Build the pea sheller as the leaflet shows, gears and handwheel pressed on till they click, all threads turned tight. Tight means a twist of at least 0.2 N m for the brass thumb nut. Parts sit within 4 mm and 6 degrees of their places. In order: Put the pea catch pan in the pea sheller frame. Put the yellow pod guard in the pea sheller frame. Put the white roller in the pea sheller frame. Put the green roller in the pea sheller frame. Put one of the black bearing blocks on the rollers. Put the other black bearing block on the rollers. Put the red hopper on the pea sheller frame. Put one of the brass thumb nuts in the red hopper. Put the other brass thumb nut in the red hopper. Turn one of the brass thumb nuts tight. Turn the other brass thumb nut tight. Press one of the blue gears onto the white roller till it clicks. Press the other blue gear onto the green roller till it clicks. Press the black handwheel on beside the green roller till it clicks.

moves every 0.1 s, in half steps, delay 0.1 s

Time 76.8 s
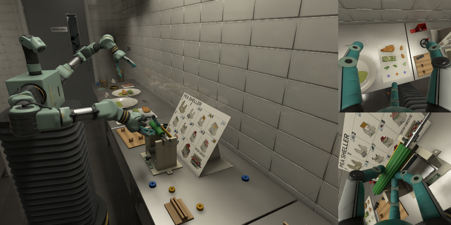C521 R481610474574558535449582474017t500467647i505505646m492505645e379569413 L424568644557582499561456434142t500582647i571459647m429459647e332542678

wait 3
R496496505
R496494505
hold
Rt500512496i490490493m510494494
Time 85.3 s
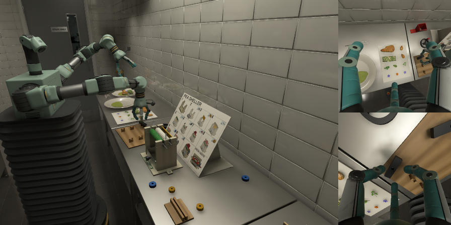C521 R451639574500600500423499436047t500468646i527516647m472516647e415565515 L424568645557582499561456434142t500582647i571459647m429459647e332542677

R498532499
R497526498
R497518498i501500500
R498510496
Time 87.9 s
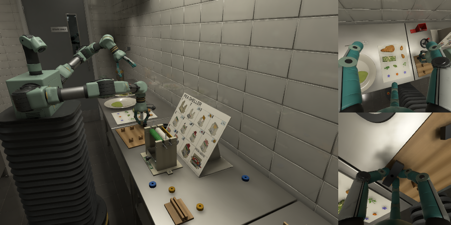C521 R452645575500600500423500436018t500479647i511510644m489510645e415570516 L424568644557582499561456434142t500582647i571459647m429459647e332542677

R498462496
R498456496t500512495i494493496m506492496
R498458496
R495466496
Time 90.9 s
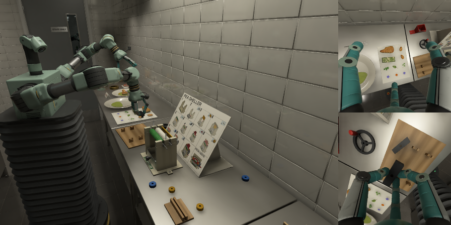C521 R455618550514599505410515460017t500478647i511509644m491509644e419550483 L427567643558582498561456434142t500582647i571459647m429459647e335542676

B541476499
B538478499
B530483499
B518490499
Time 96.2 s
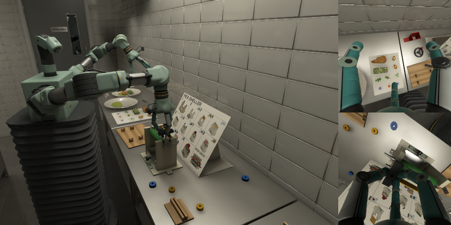C521 R494605462508599490459512591017t500478647i510509644m491509644e427546433 L450568634557582498561456434142t500582647i571459647m429459647e358542668

hold
hold
hold
R497502498 L496496499
R497506498
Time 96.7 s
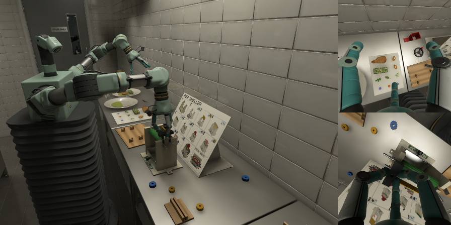C521 R494606462508599490459512591017t500478647i510509644m491509644e427546433 L450568634557582498561456434142t500582647i571459647m429459647e358542668

R497512498
R497514500
R498518499
R498518499
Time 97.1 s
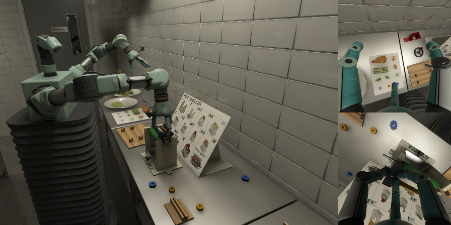C521 R494608462508599490459512591017t500478647i510509644m491509644e427547433 L450567634557582499561456434142t500582647i571459647m429459647e358542668

R497516498
R497510498
R497504498
R497500500
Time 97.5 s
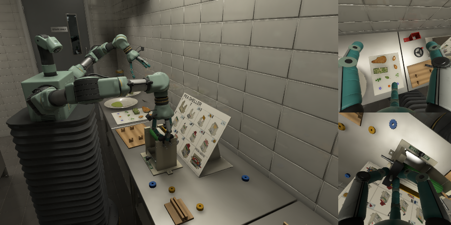C521 R494612462508599490459512591017t500478647i510509644m491509644e428549432 L450567634557582498561456434142t500582647i571459647m429459647e358542668

hold
R497498500
hold
Rt500510496i496494497m504494497
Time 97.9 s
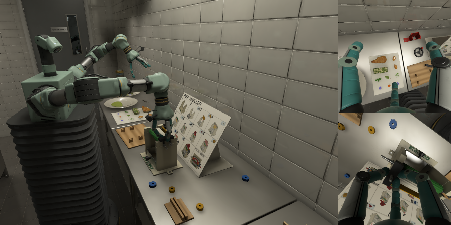C521 R494612462508599490459512591017t500478647i510509644m491509644e428549432 L450567634557582498561456434142t500582647i571459647m429459647e358542668

Rt500503499i498498499m501498499
R496496499t500499500i501500500m499500500
R497494500t500498500i502501500m498501500
R497492500t500497500i503502500m497501500
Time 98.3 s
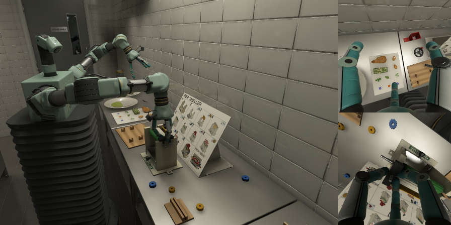C521 R494612462508599490459512591019t500476647i511510644m489510645e428549432 L450567634557582498561456434142t500582647i571459647m429459647e358542668

R497488500t500497499i504502500m496502500
R497482500t500492499i511505502m487505501
R496466505500496500500t500495499i512504502m487505501
R499450512499488502500t500497500i510503502m490503501
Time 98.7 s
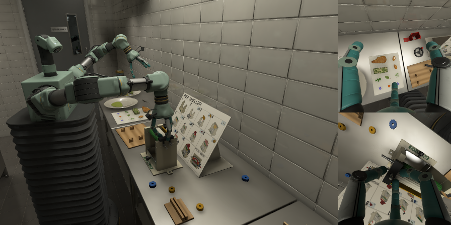C521 R494610462508599490459512591034t500470646i518513645m481513645e428549432 L450568634557582499561456434142t500582647i571459647m429459647e358542668

R504438525498468503500
R514436541498446506500i503501501m497501501
R521442558497420508500
R526450575496402509500
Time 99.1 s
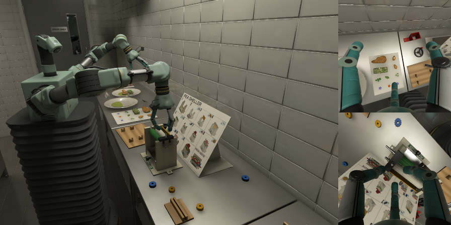C521 R495600467507599491440512579045t500469646i526515646m474516646e428543437 L450567634557582499561456434142t500582647i571459647m429459647e358542668

R523462585494392511500i501500500
R517472590494388511500
R507484593494388511500
R502492594496388509500
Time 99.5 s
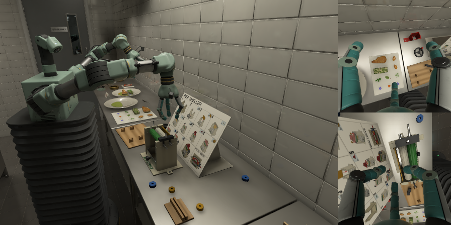C521 R500594482506600492404508527046t500469647i527515646m473516647e433539451 L450568635557582499561456434142t500582647i571459647m429459647e358542668

R493502595497388510500
R487510593498388509500
R480520593498388509500
R475526589497388508500
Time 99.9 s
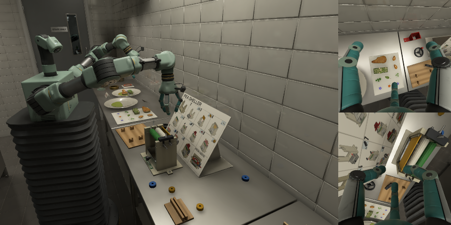C521 R499595499505600494409502460046t500469647i527515646m473516647e436538463 L450568635557582498561456434142t500582647i571459647m429459647e358542668

R469534584498388509500
R465538579500388507500
R462544574500388507500
R457548570500388507500
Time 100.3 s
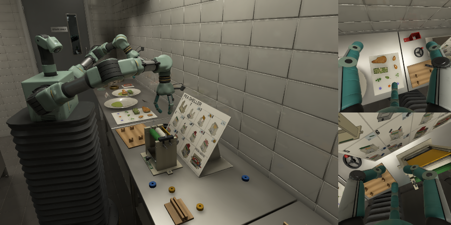C521 R494601515504600495455497411046t500469647i527515646m473516647e438540470 L450568635557582498561456434142t500582647i571459647m429459647e358542668

R454552568500388507500
R450554563501388506500
R448558556501388506500
R447560550501388506500
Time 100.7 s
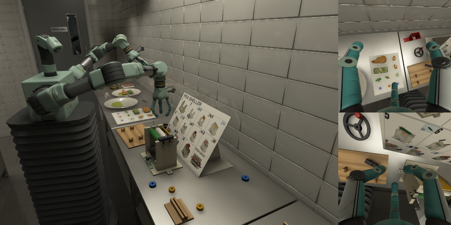C521 R486611527502600497522496402046t500469647i527515646m473516647e439544474 L450568635557582498561456434142t500582647i571459647m429459647e358542668

R445564546501388506500
R444566541502388504500
R442566534502390504500
R443566530502394504500
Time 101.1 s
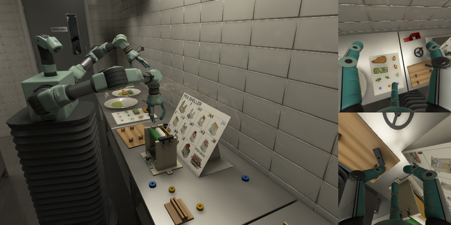C521 R476622536501600498579498439046t500469647i527515646m473516647e441548476 L450568635557582498561456434142t500582647i571459647m429459647e358542668

R448560523502406504500
R454552518503418502500
R466536509502440501500
R475524504502458501500
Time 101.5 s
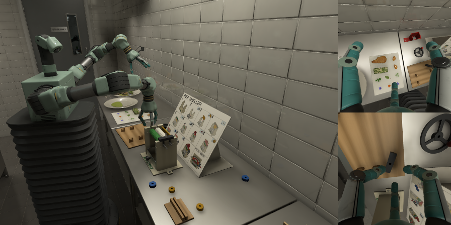C521 R468633540500600500600500491046t500469647i527515646m473516647e442554477 L450568635557582498561456434142t500582647i571459647m429459647e358542668

R487510500500478500500
R493504500
hold
hold
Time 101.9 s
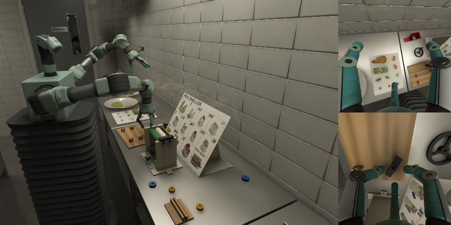C521 R466635541500600500600500505046t500469647i527515646m473516647e443555477 L450568635557582498561456434142t500582647i571459647m429459647e358542668

hold
hold
hold
R499498494
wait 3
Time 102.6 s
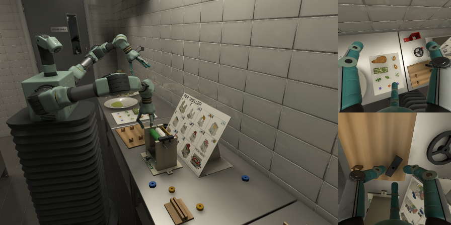C521 R466636540500600500600500504046t500469647i527515646m473516647e443555477 L450568635557582498561456434142t500582647i571459647m429459647e358542668

hold
R497504498
R497512498
R498524499
R500532497
R500536497
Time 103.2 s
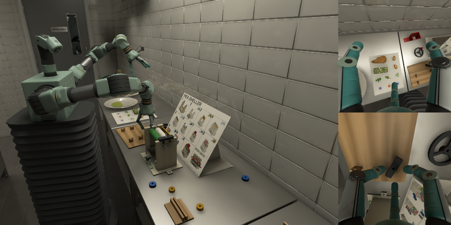C521 R466638540500600500600500504046t500469647i527515646m473516647e443557477 L450568635557582498561456434142t500582647i571459647m429459647e358542668

R498534499
R497526498
R498518499
hold
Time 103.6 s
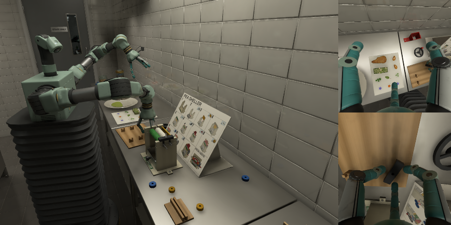C521 R466644540500600500600500504046t500469647i527515646m473516647e444561478 L450568635557582498561456434142t500582647i571459647m429459647e358542668

hold
hold
hold
Rt500505500i496498500m504497500
hold
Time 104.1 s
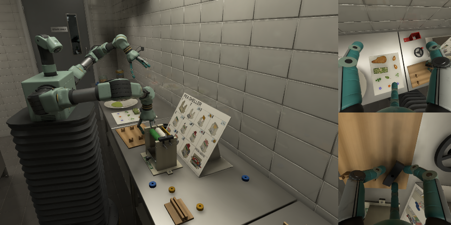C521 R466645540500600500600500504046t500469647i527515646m473516647e444562478 L450568635557582498561456434142t500582647i571459647m429459647e358542668

Rt500505500i496498500m504497500
Rt500505500i496498500m504497500
Rt500505500i496498500m504498500
Rt500505500i496498500m504498500
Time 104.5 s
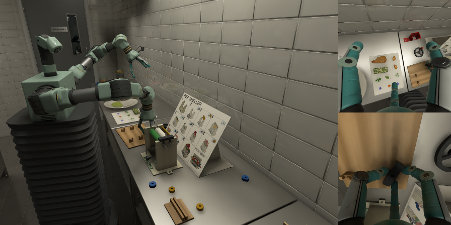C521 R466645540500600500600500504033t500476647i522513646m478512647e444562478 L450568635557582498561456434142t500582647i571459647m429459647e358542668

Rt500505500i496497500m505498500
Rt500499500i496497500m500499500
Ri495497500
Ri495496499
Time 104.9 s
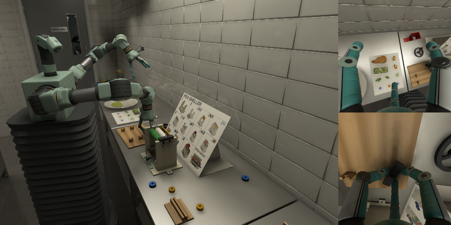C521 R466645540500600500600500504029t500477647i518511647m481512647e444562478 L450568635557582498561456434142t500582647i571459647m429459647e358542668

Ri495496499
Rt500504499i497498499m503498499
Rt500508497i493496496m509495496
Rt500512495i489493493m514493493
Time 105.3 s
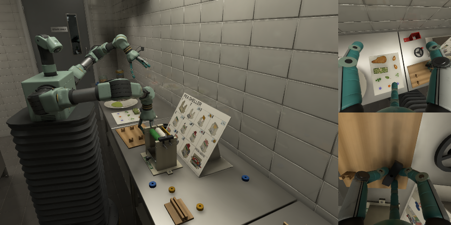C521 R466645540500600500600500504026t500477647i515510647m481510647e444562478 L450568635557582498561456434142t500582647i571459647m429459647e358542668

R497496498t500512495i487491493m513493494
R497492498t500512495i490491494m508493496
R497486498i493491495m503494498
R498476496i495491496m502494498
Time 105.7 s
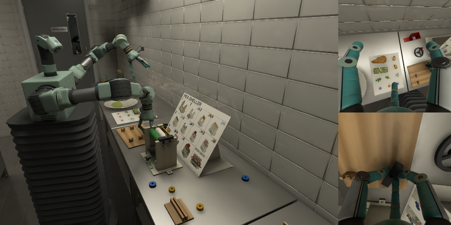C521 R466645540500600500600500504016t500478646i509509644m490509644e444561478 L450568635557582498561456434142t500582647i571459647m429459647e358542668

R498466496i496490496m502493498
R497458498
R497456498
R497462498
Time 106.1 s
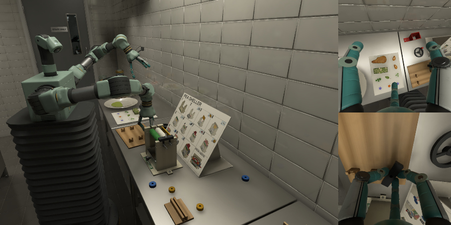C521 R466639540500600500600500504017t500478646i509509644m489508644e443558477 L450568635557582498561456434142t500582647i571459647m429459647e358542668

R500474497i497489496m501493498
R498486499
hold
R497496498
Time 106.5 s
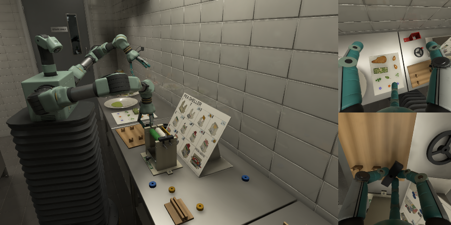C521 R466636540500600500600500504017t500477647i509508644m489508644e443555477 L450568635557582498561456434142t500582647i571459647m429459647e358542668

hold
Ri498489497m500493499
R500490493502504501500
R501476486502512501500
R507452470502524501500
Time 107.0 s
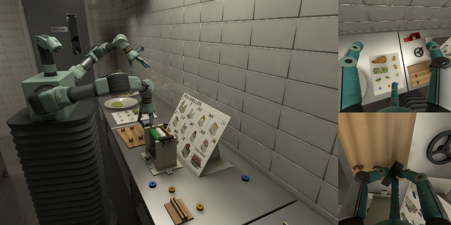C521 R466635540500600500600500503017t500477647i510508645m489508644e443555477 L450568635557582498561456434142t500582647i571459647m429459647e358542668

R510426453502538501500t500514494m499492498
R516404435503552502500
R521392423504560505500
R522390414504564505500
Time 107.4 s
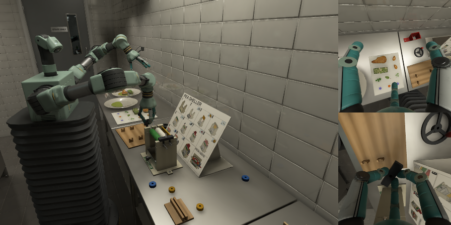C521 R468622532499600502598502479017t500477647i510508645m488507644e441549470 L450568635557582498561456434142t500582647i571459647m429459647e358542668

R524392408504566505500
R526400399501566506500
R528408393502566507500
R529430392501562506500
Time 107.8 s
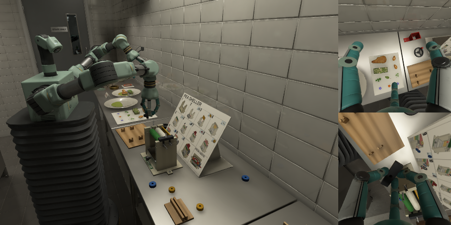C521 R473604516496600504582505442017t500477647i510508645m488507644e435540457 L450568635557582498561456434142t500582647i571459647m429459647e358542668

R529456394501560506500i499490497m498493499
R524490408500552507500
R518518429501546506500
R510534453499534504500
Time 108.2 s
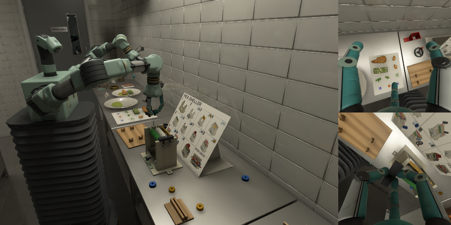C521 R479597498494600507556509418017t500477647i510508645m488507644e430537447 L450567635557582498561456434142t500582647i571459647m429459647e358542668

R505532474499522502500
R501520488499512502500
hold
hold
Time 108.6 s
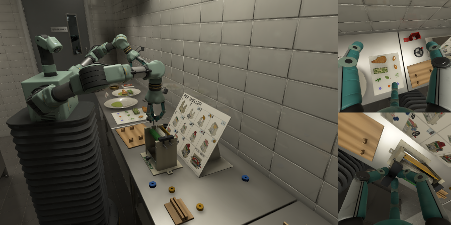C521 R480603494494600507544510411017t500477647i510508645m488507644e430541443 L450568634557582498561456434142t500582647i571459647m429459647e358542668

hold
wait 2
R498500499501500498500
hold
hold
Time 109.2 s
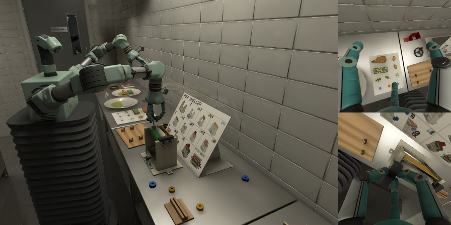C521 R480603494494600508544510411017t500477647i510508645m488507644e430541443 L450568635557582498561456434142t500582647i571459647m429459647e358542668

R497502498
R497508498
R497512498
R498512499
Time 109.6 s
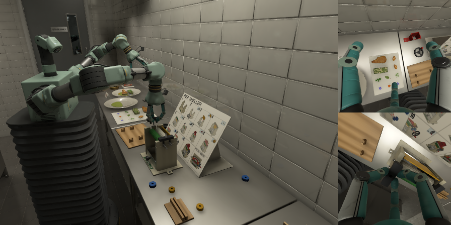C521 R480604494494600508544510411017t500477647i510508645m488507644e430542442 L450568635557582498561456434142t500582647i571459647m429459647e358542668

R498510499
R498506499
hold
hold
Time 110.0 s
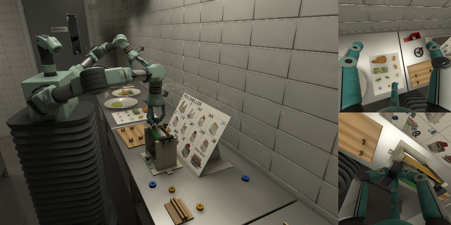C521 R480606494494600508544510411017t500477647i510508645m488507644e431543442 L450568635557582498561456434142t500582647i571459647m429459647e358542668

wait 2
R497502498
R497506498
R497512498
R497514498
R496516499
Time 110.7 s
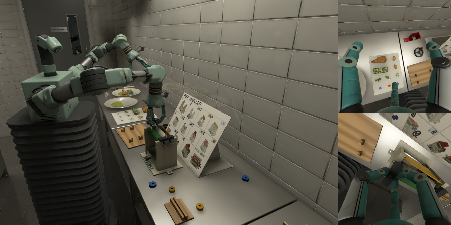C521 R480607494494600508544510411017t500477647i510508645m488507644e431544442 L450568635557582498561456434142t500582647i571459647m429459647e358542668

R497516500
R497514500
R498512499
R497506498
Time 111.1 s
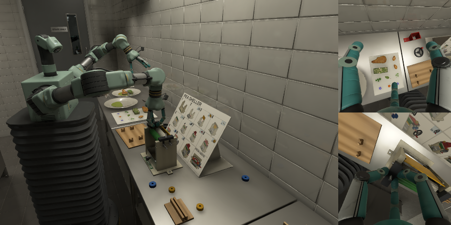C521 R480611494494600508544510411017t500477647i510508645m488507644e431545441 L450568635557582498561456434142t500582647i571459647m429459647e358542668

hold
hold
hold
Rt500507497i499496499m499497500 L505498494497498500500t500492500i493504500m507504500
R498496499t500499500i499500500m501500500 L512502487494494501500t500488500i489506500m511506500
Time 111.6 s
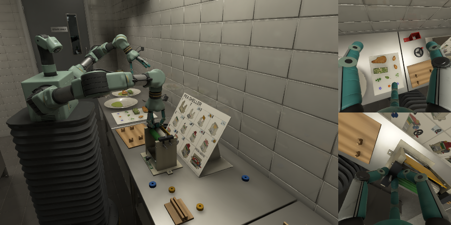C521 R480612494494600508544510411017t500477647i510508645m488507644e431546441 L450567635557582498561456434142t500582647i571459647m429459647e358542668

R498494499t500499500i502501500m499501500 L526508475488488503500t500489500i490506500m510506500
R498494499t500498500i503501500m497501500 L538514466482484504500t500492500i491505500m509505500
R498488499t500497500i504501500m496502500 L547522460479480504500t500494500i490506500m510506500
R498482496t500494500i512505501m491504501 L551530458478478506500t500495500i490506500m510506500
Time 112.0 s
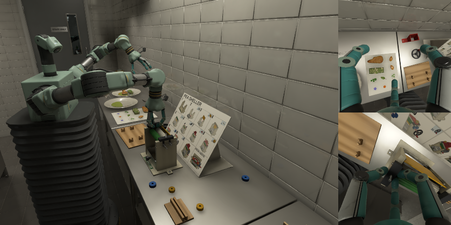C521 R480611494494600508544510411021t500474647i510509645m487509644e431546441 L454569631556583497566453441120t500568647i559466647m441466647e362541666

R499462494501500498500i512505501m491505501 L550536460478476506500t500494500i491505500m509505500
R497440490502498494500t500499499i510504501m492504501 L547540460476476505500t500493500i490506500m510506500
R498416483503494482500m495502501 L544542461476478505500t500492500i490506500m510506500
R495400474506488469500t500502500m497501501 L543544462475478506500t500492500i490506500m510506500
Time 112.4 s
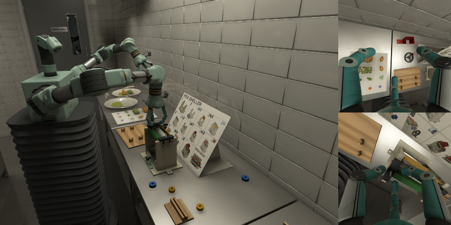C521 R481606493495600508544510411039t500469647i522514646m478513645e430543441 L463576624554584493575449457096t500561647i547473647m453473647e372542663

R490390463507484458500 L542546464477476508500t500491500i490506500m510506500
R486388452508480449500 L542548464477476508500t500491500i490506500m511506500
R485392444506480445500 L543548462478476509500t500492500i489506500m511506500
R484402435505480444500i501500501 L542550464478476509500t500488500i489506500m511506500
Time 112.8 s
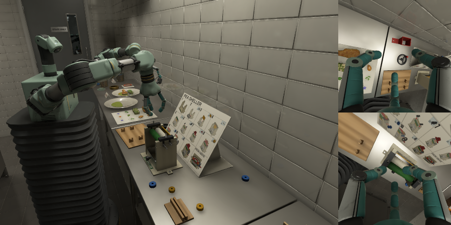C521 R480588488517598513553502415041t500471647i524515646m475514646e420536430 L471584618551585488582447476070t500549647i535480647m466480647e381546660

R482422434503482450500e421508418 L542550464478476509500t500488500i489506500m511506500
R484446435502484454500 L542552467478476509500t500487500i490506500m507504500
R486472449501488466500 L541552468478476509500t500487499i495503499m505503499
R491490466500492477500 L541552468478476509500t500487499i496502499m504502499
